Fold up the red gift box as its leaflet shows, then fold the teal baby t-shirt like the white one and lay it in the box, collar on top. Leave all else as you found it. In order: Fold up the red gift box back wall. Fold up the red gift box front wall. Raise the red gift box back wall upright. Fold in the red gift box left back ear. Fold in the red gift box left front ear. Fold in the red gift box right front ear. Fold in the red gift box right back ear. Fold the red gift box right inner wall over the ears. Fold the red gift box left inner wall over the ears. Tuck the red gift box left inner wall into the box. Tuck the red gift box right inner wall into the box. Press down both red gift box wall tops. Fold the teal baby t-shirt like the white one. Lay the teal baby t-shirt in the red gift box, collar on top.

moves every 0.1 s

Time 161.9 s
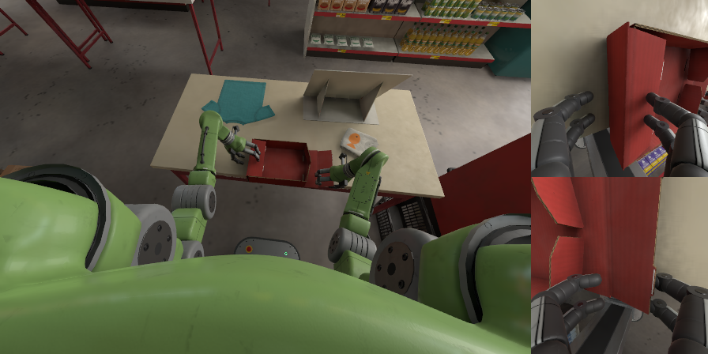C565 R568688334465593509593536493044t518471630i518530631m482529631r482471630e558629258 L482680360550587495586450490073t519545646i518455646m482455647r482545646e453619287

R502500526498500495500i500497499
R502500527496500496500i500497499
R502499527495500496500i500497499 Lr500477499
R501498526496500496500 Lt500498501
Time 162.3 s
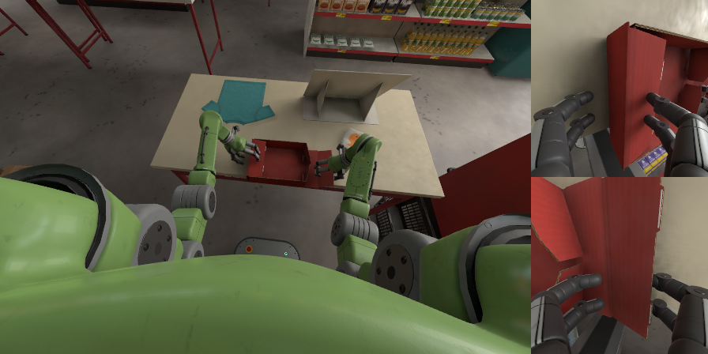C565 R569688344470595504595530491043t518471630i518529631m482530631r482471630e561627270 L482680360550587495586450490073t519545646i518455646m482455647r482545646e453619287

R499492521498500497500
R497485515499500498500
R494481508
R492481504501500500500m500498499 Lt500499500
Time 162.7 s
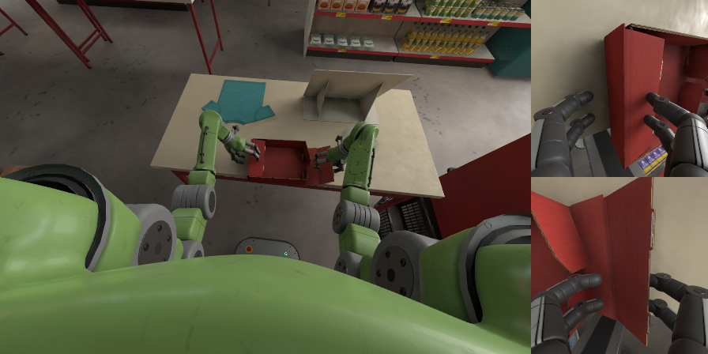C565 R568683351473596502596527490042t518471630i518529631m482530631r482471630e562623276 L482680360550587495586450490073t519544647i518455646m482455647r482545646e453619287

R494488501 L500511496
R497494501
Ri500498498m500497499
hold
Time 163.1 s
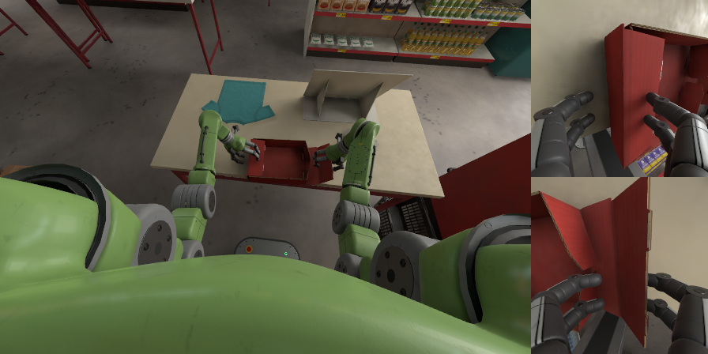C565 R567680351473596503596528490043t518471630i518529631m482530631r482471630e562623275 L482680360550586495586450490073t519544647i518455646m482455647r482545646e453619287

R499499500
R496494500499499501500m500497499 L501511496
R492489500499498501500
R487485501499497501500i500497499 Lt499500500
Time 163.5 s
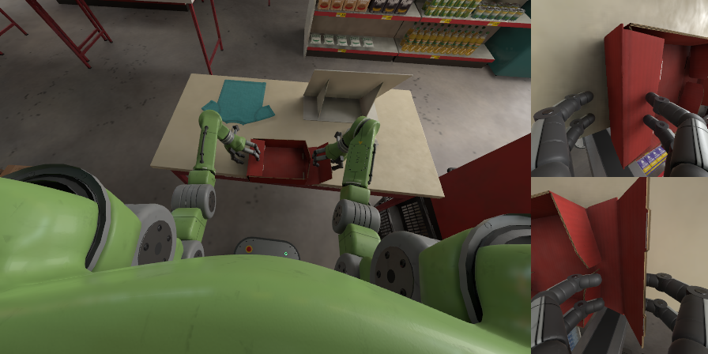C565 R565678351471596502595529492043t518471630i518529630m482530631r482471630e561622276 L482680360550586495586450490073t519544647i518455646m482455647r482544646e453619287

R485483501500497501500m500496498 Lr500478500
R482482500 Lt500501500
R480483500501498501500 L501511496
R478485500 L500510496r500478500
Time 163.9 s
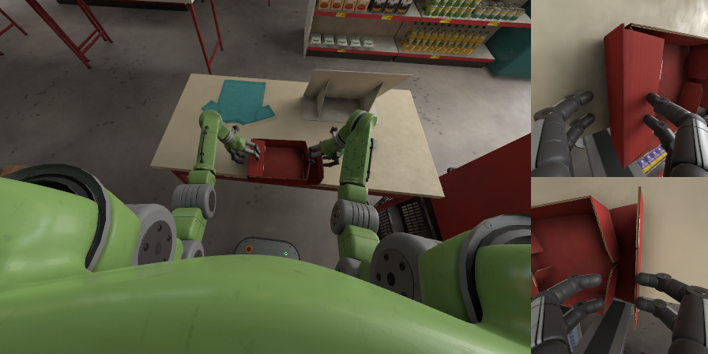C565 R558671351470595502595530495042t518471630i518528630m482529630r482471630e559620275 L482680360550587494586450490074t518545646i518455646m482455647r482545647e453619287

R477487501500499502500i500498500
R477489501i500500501m500499500 L500510496
R478491501500500502500i500502501m500501501 L500510496
R478494501500500502500m500502501
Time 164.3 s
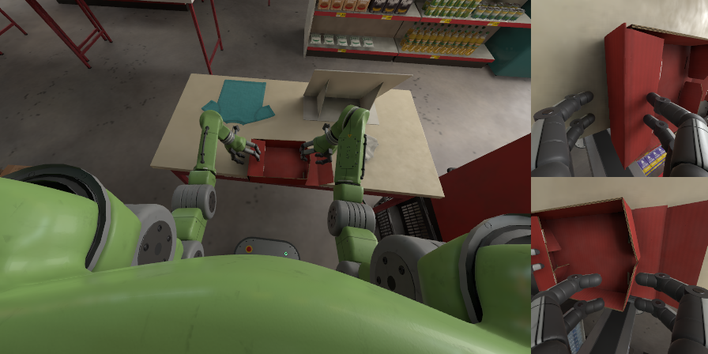C565 R548666351468595502595532495041t518471630i518528630m482527630r482471630e557620275 L482680360549587495586450491074t518545647i518455646m482455647r482545647e453619287

R480496501m500502501 Lr500479499
R482498501500500502500
R485499501 Lr500479498
R490500500
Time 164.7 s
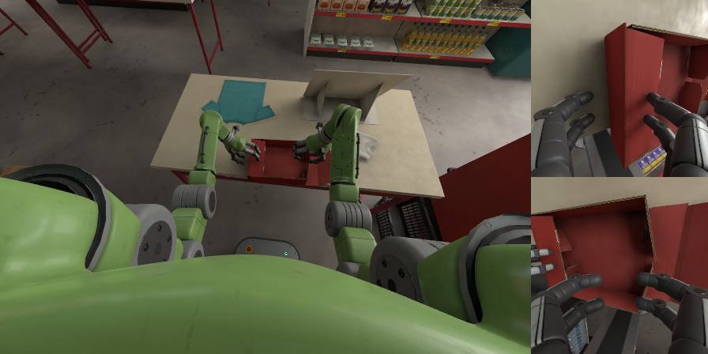C565 R541666352466594502594534495042t518471630i518529630m482529630r482471630e555620275 L482680360549587495586450491074t518545647i518455646m482455647r482545647e453619287

hold
L499510496
Lt500499501
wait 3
R500500499
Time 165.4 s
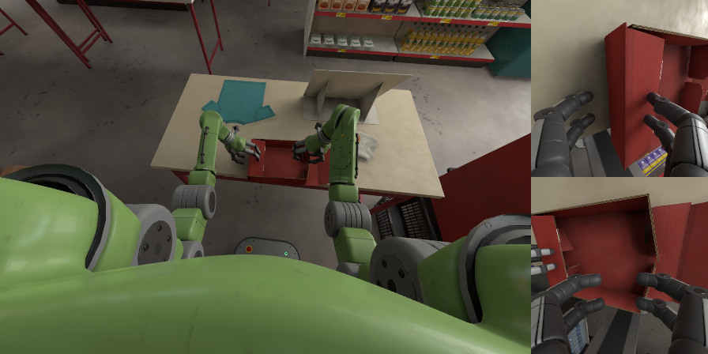C565 R541666352466594502594534495042t518471630i518529630m482529630r482471630e555620275 L482680360549587495586450491075t518546647i518455646m482455647r482545646e453619287

Lt500498500
hold
Lt500498499
hold
R508500501t500497500i500503500m500503500r500497500 Lr500478499
R524501502500500501500
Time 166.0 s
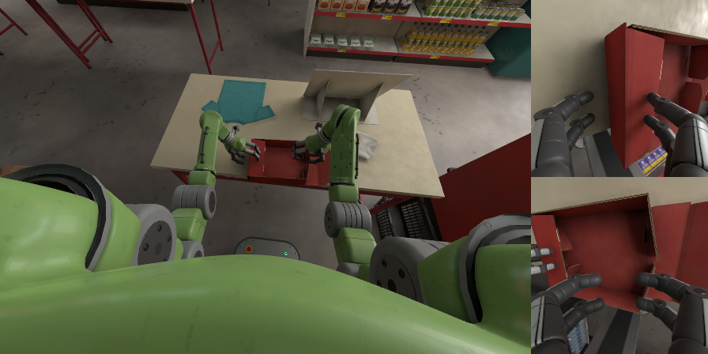C565 R542666351466594502594534495043t518470630i518529630m482529630r482471630e555620275 L482680360549587495586450491074t518546646i518455646m482455647r482546646e453619287

R536503502500500502500 Lt500497500
R540505503 L500510496
R539508503500499501500
R539509503500499502500
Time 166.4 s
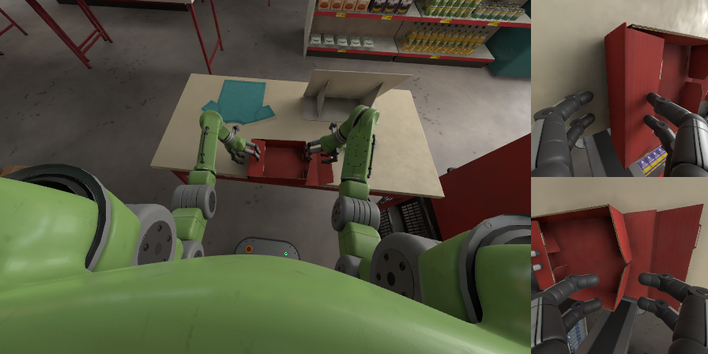C565 R557668353463593502593537496048t518468630i518531630m482532630r482469630e561619278 L482680360549587495586450491074t518545646i518455646m482455647r482545646e453619287

R537513502500500502500
R536517502500500502500
R531523503500500502500 Lt499497501
R525528503
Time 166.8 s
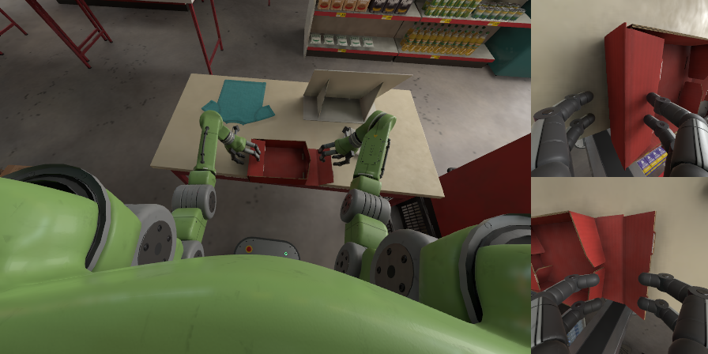C565 R572674354460591501591540496048t518468630i518531630m482532630r482469630e568618282 L482680360550587495586450491074t518545646i518455646m482455647r482545646e453619287

R514533502
R502536501501501500500 Lr500478499
R492529501
R485516501 Lt500498500
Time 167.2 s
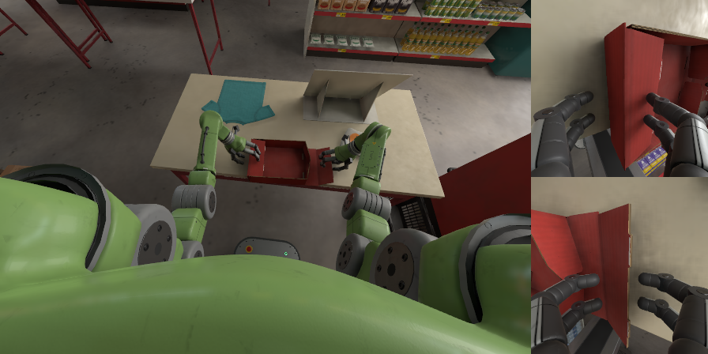C565 R574688354459591501591541495048t518468630i518531630m482532630r482469630e569621283 L482680360550587495586450490074t518545647i518455646m482455647r482545646e453619287

R481505501500500498500
R480501501500500496500
R482501501500500493500 Lt501497500
R485502500500500491500
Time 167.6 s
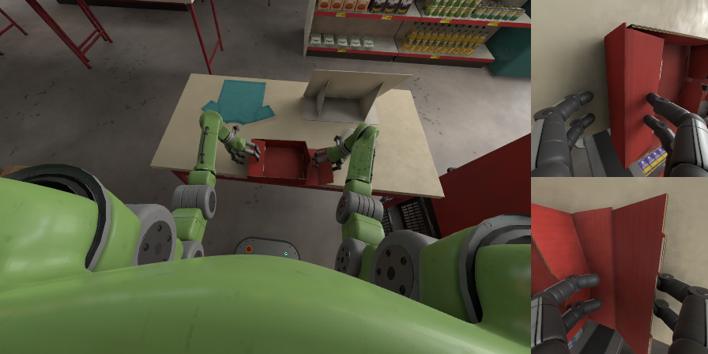C565 R567689355464593502593536495048t518468630i518531630m482532630r482469630e565623282 L482680360550587495586450490074t518545647i518455646m482455647r482545646e453619287

R487503500500500490500
R489502501500500489500
R491502501499500491500
R494502500r500497501 Lt500498499
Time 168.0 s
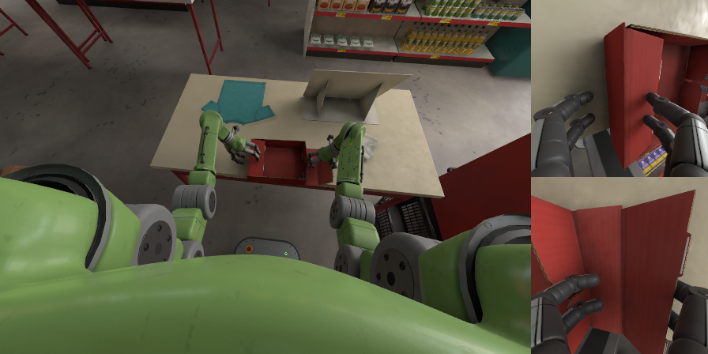C565 R564690355477597501597523496048t518468630i518532630m482532631r482471630e560624280 L482680360549587495586450490073t519544647i518455646m482455647r482544646e452619287

hold
Rr500496501
Rr500495502
R496500500500500496500 Lr500479499
R494495500499500492500r500494502 Lt500499501
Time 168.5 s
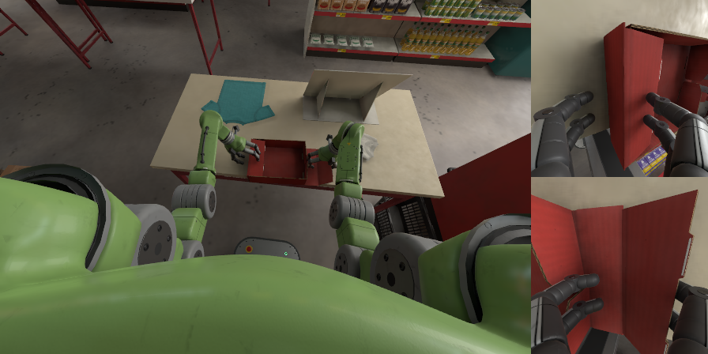C565 R563690355478598501597522496049t518468630i518532631m482532631r482470630e560624280 L482680360549587495586450491073t519544646i518455646m482455647r482544646e452619287

R491491500499500489500
R490490500499500489500i500499500
R490489500500500490500r500495500
R490488500500500492500 Lt499499500r500480499
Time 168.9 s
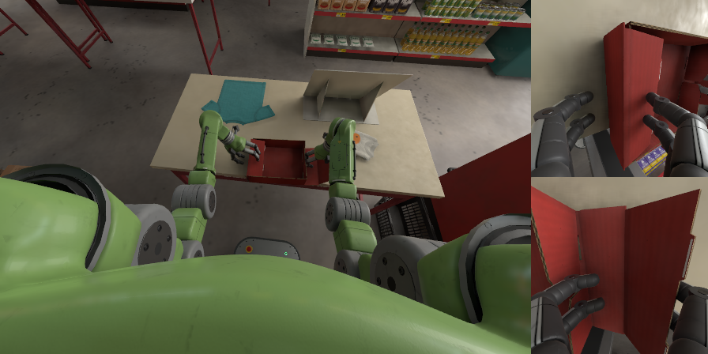C565 R562687355492600500600508496049t518468630i518533631m482532631r482473631e556624279 L482680360550587495586450490073t519544647i518455646m482455647r482544646e452619287

R488488501499501492500r500490501
R487488501499501491500r500489501 Lr500481500
R486490501499500489500m500499500r500487502 Lr500482501
R486492500499500488500r500488502 Lr500483501
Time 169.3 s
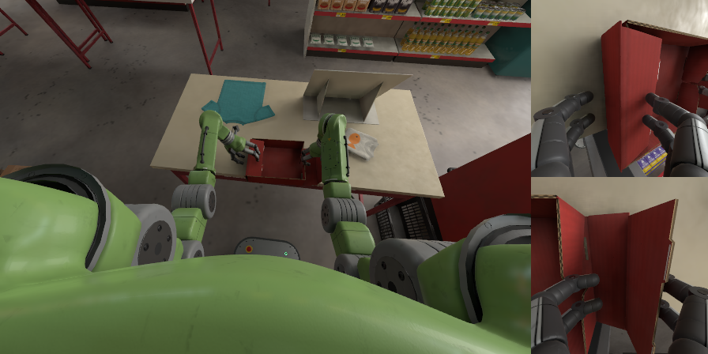C565 R558682356503600500600497495049t518468630i518533631m482533631r482468630e553622279 L482680360549587494586450490073t518544647i518455646m482455647r482544646e452619287

R488493500499500489500i500498499r500493501 Lt501500500r500482500
R488493500499500490500 Lt501500500
R490495500500500492500i500497499 L500510496t501500500
Rr500497501
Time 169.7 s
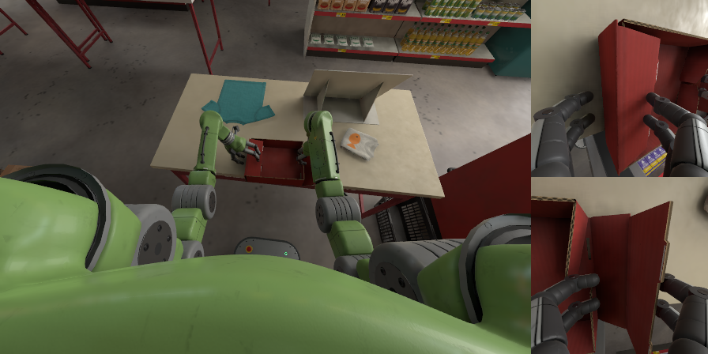C565 R555679356517599500598483495049t518468630i518533631m482532631r482465631e549621279 L482680360549587495586450490074t519545646i518455646m482455647r482545647e453619287

Rm500498499r500498501 L500510496
Lr500482500
Ri500497499r500499501 L500511497
hold
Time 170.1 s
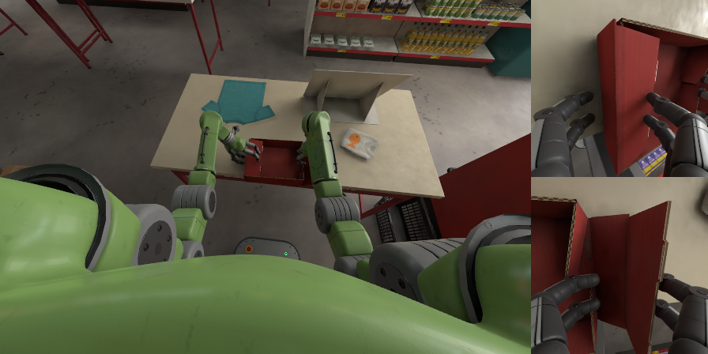C565 R555679356518598500598482495048t518468630i518532631m482532630r482465631e549621279 L482681360549587495586450490074t519545646i518455646m482455647r482545647e453619287

Rr500500501
R496498500499500499500m500499500
R490493500499502498500r500501501 Lt499500501
R484490500499502498500
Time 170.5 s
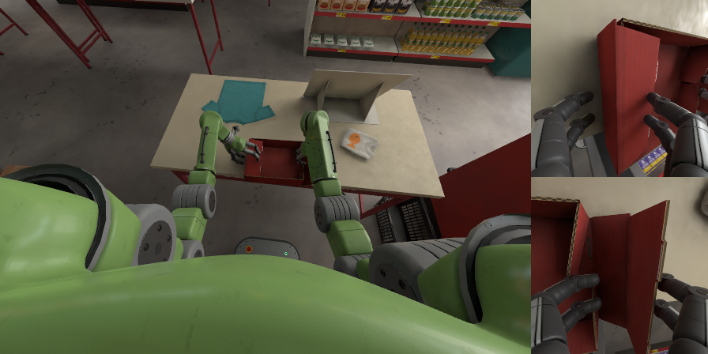C565 R553678356519598499598481495048t518468630i518532631m482532631r482467632e548621280 L482681360550587494586450490074t519546647i518455646m482455647r482546647e453619287

R481489501500501497500r500501500 Lt499499500r500481499
R480491501500500496500r500501499 Lt500499500
R481493501499500495500i500498499
R481495501499501496500r500501499 Lt500498500
